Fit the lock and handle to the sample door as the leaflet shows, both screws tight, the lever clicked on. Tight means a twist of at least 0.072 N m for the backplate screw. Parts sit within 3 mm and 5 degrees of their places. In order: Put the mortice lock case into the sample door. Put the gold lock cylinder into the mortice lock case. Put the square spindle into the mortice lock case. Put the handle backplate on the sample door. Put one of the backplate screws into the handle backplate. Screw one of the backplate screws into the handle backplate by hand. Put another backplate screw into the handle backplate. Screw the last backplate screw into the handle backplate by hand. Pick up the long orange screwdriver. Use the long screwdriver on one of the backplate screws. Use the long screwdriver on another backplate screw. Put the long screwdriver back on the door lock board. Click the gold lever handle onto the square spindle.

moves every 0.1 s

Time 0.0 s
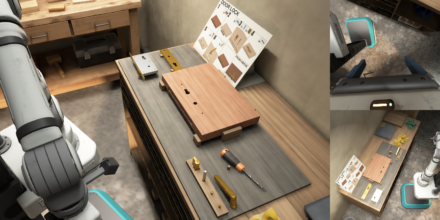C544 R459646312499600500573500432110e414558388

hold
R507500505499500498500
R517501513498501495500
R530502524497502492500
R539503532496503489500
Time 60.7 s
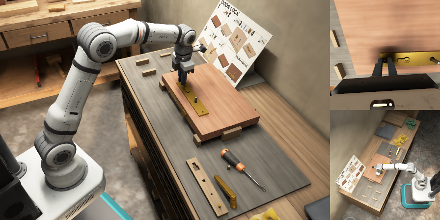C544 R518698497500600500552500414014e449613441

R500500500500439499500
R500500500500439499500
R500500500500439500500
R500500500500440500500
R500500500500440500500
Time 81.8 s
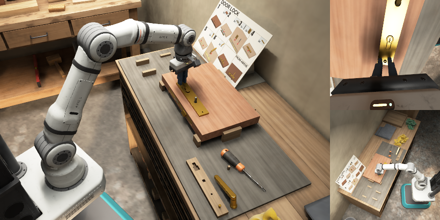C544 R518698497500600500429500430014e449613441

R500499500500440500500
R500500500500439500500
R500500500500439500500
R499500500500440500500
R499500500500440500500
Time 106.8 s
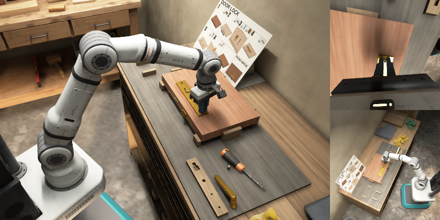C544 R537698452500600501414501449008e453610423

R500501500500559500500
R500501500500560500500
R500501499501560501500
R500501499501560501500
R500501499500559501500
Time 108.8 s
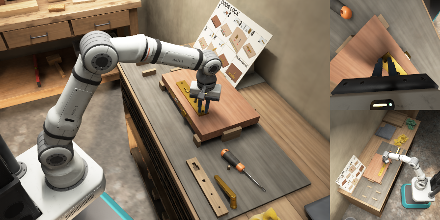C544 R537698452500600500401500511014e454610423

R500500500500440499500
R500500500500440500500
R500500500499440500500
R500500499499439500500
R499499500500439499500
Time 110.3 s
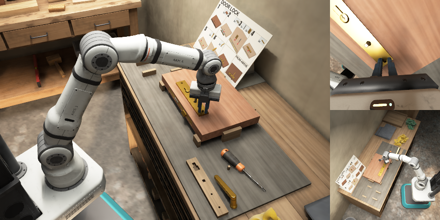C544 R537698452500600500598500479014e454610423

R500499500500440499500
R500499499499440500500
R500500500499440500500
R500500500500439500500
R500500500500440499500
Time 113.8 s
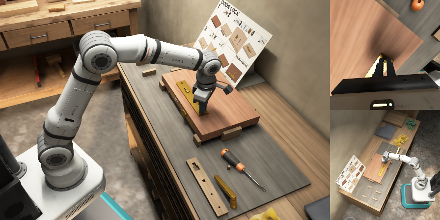C544 R537698452500600500444500417008e453610423

R500499500501561500500
R500499500500561500500
R500499499500560500500
R500499499501560500500
R500499499501561500500
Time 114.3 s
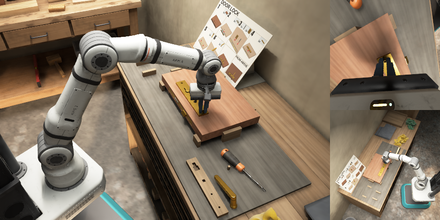C544 R537698452501600500400501507008e453610423

R500499499500561501500
R500499499500560501500
R500499499500556500500
R500499500500537500500
R500499500500516500500
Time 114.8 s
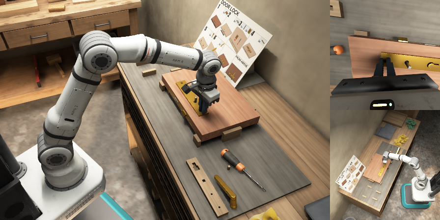C544 R537698452501600500444500583008e453610423

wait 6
R500498500
hold
hold
R500498500500500500514
R500498500500500500506
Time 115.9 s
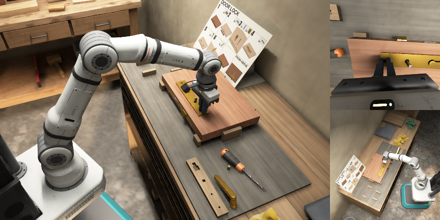C544 R537698452501600500449500586008e453610423

hold
hold
R500501500500487500500
R500501500500465500500
R500500499500448500500
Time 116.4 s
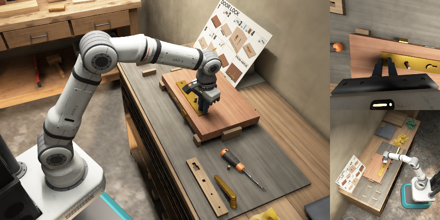C544 R537698452501600500432500574014e453610423

R500499499500441499500
R500499500500440499500
R499500500499439499500
R500500500499439500500
R500500500499439500500
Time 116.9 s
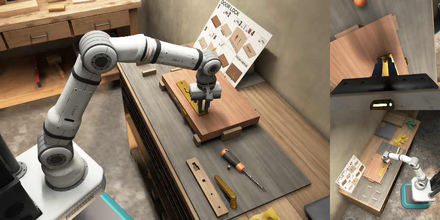C544 R537698452501600500401501490014e453610423

R500500500500440500500
R500500500500440500500
R500499500500440499500
R500500500499440499500
R499500500499440499500
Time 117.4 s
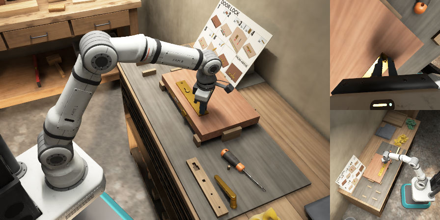C544 R537697452501600500469501405014e453610423

R500500500499439500500
R500499500500439500500
R500500500500440500500
R500500499500440499500
R500500499499439499500
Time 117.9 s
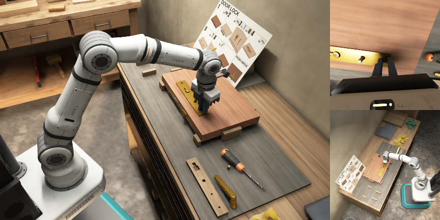C544 R537698452500600501558500419014e453610423

R500499500499439499500
R500499501499440500500
R500500500499440500500
R500500500500440500500
R499500500500439499500
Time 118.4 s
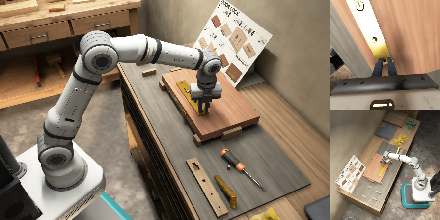C544 R537698452500600500598500521014e454610423

R500500500500440499500
R500500500499440499500
R500500500499440500500
R500499500500439500500
R500499499500439500500
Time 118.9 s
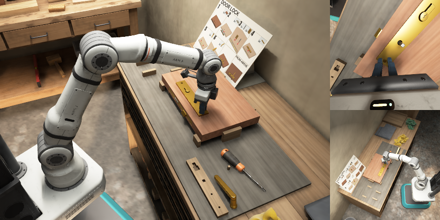C544 R537698452500600500531500595014e454610423

R500500499500452499500
R500500500500475499500
hold
R500499500500499500500
R500500500500500500486
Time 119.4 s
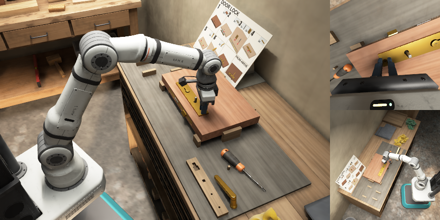C544 R537697452501600500488500599014e453610423

hold
hold
hold
hold
hold
R500500500500512500500
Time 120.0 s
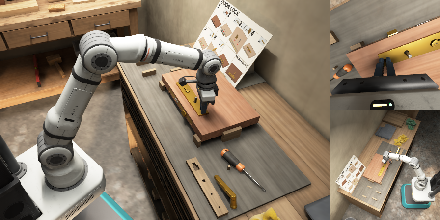C544 R537697452501600500488500599008e453610423

R500500500500535500500
R500500500500553501500
R500500500501559501500
R500500500501560501500
R500500500500560500500
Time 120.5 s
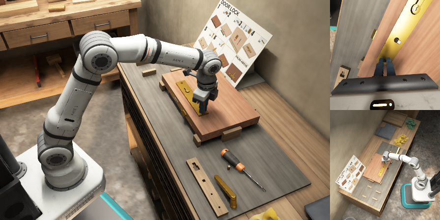C544 R537697452500600500564499577008e453610423

R500500500500561500500
R500500500500561500500
R500500500501560501500
R500500500501560501500
R500500500501560500500
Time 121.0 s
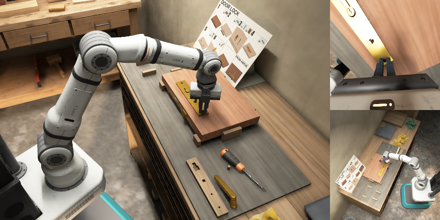C544 R537697452500600500598500483008e453610423

R500500500500561500500
R500500500500561501500
R500500500501560501500
R501500500501560500500
R501500500501560500500
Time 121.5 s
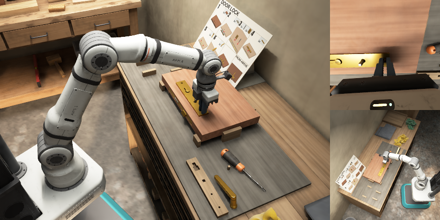C544 R537698452500600500534500406008e453610423

R501500500500561500500
R501500500500561500500
R501500500501560500500
R501500500501560500500
R501500500501560500500
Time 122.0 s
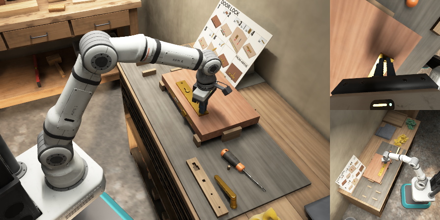C544 R537698452500600500436501423008e453610423

R501500499500561500500
R501500499500561500500
R500500499501560500500
R500500499501560500500
R500500499501560501500
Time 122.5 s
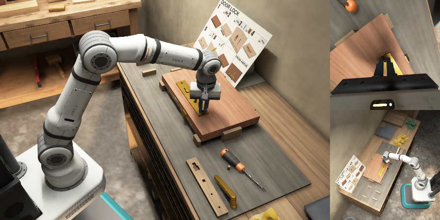C544 R537698452501600501402501517008e453610423

R500500499500561501500
R500500499500561501500
R500500499500548500500
R500500499500525500500
hold
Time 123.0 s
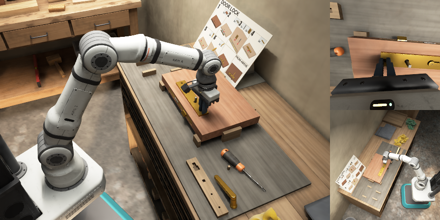C544 R537698452501600501447500585008e453610423

hold
R500500500500500500500
hold
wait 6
R500501500500500500514
R500501500500500500506
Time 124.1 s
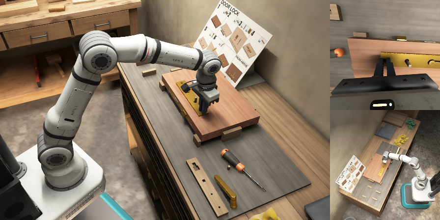C544 R537698452501600501449500586008e453610423

hold
hold
R500499499500487500500
R500499500499465500500
R500499500499448500500
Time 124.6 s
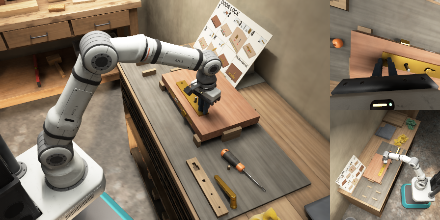C544 R537698452501600500432500574014e453610423

R499500500500441500500
R500500499500440500500
R500500500500439499500
R500500501500439499500
R500500500500440499500
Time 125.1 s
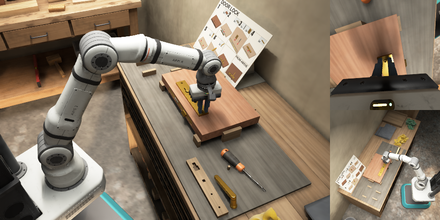C544 R537698452501600501405501469014e453610423

R500499499499440500500
R500499500499440500500
R500500500499439500500
R500500500500439499500
R500500500500440499500
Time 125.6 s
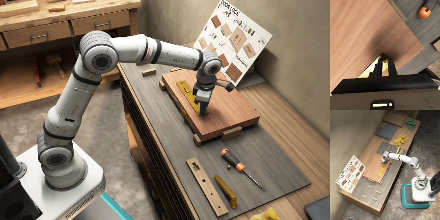C544 R537698452501600501479501402014e454610423

R499499500500440500500
R500500500499440500500
R500500500499439499500
R500500500499439499500
R500499500500440500500
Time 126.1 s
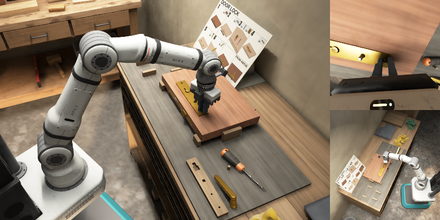C544 R537698452501600500574500433014e453610423

R500500500500440500500
R500500499500440499500
R499500499499439499500
R500499500499439499500
R500500501499440500500
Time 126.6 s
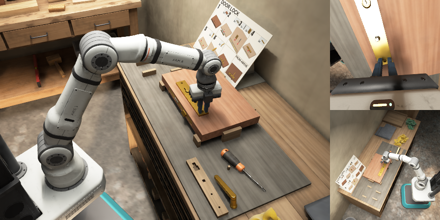C544 R537698452501600500595499531014e453610423

R500500500500440500500
R500500500500440499500
R500500500500439499500
R500499500499439499500
R500500500499440500500
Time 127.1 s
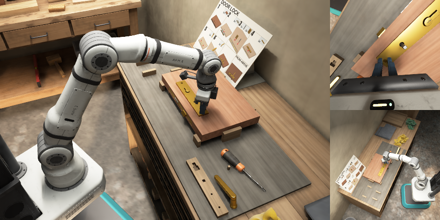C544 R537698452501600500531500595014e453610423

R500500500500453500500
R500500500500474500500
hold
hold
R500500500500501500486
hold
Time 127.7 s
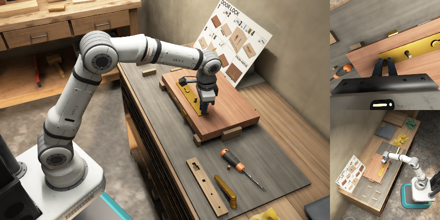C544 R537698452500600500488500599014e454610423

hold
hold
hold
hold
R500500500501512500500
R500500500501534500500
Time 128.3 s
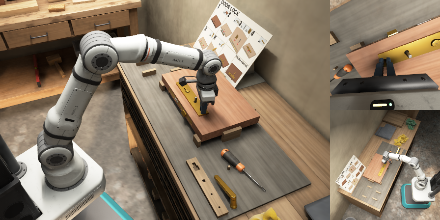C544 R537698452500600500493500600008e454610423

R500500500501553500500
R500500500500560501500
R500500500500560501500
R500500500500560501500
R500499500500560500500
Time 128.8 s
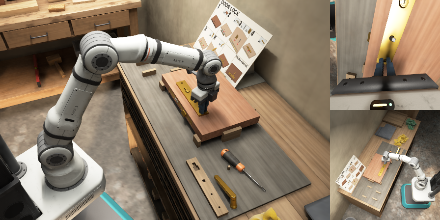C544 R537698452500600500572500569008e454610423

R500499500501561500500
R500499500501561500500
R500499500501560500500
R500499500500560501500
R500499501500560501500
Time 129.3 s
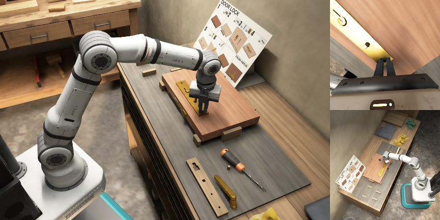C544 R537698452501600500593500463008e453610423

R500499500501561501500
R501499500501561500500
R501499500501560500500
R501499500500560500500
R501499500500560500500
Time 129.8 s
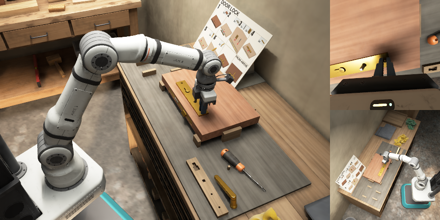C544 R537698452500600500514500401008e453610423

R501499500500561500500
R501499500501561500500
R501499500501560500500
R501499500501560500500
R501499500500560500500
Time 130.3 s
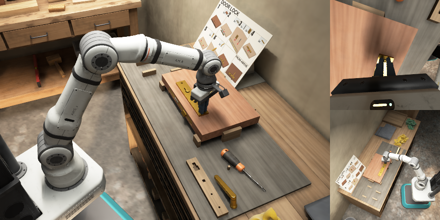C544 R537698452500600500421500438008e453610423

R501499499500561500500
R501499499500561500500
R500499499501560500500
R500499499501560500500
R500499499501560500500
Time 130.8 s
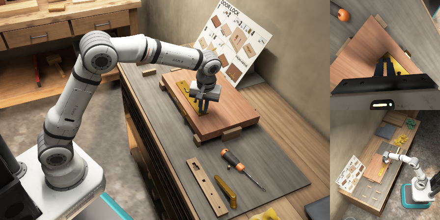C544 R537698452501600501407500537008e453610423

R500499499500561501500
R500499499500548501500
R500499499500526500500
hold
hold
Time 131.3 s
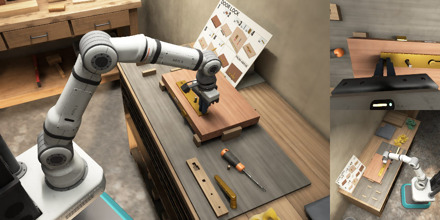C544 R537698452501600501449500586008e453610423

hold
R500499500500500500514
R500499500500500500506
hold
hold
